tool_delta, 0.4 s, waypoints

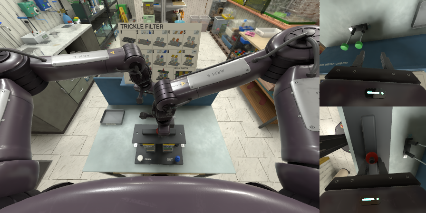R 18 513 229, 0 100 0, 1 0 100, 27. L -56 448 429, 10 93 36, -96 0 27, 48. Base. Head 0 52. Camera 724, 0 79 61, 100 0 0

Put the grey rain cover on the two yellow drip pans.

R500500505500500500474 L500500500 B500500500 E499500
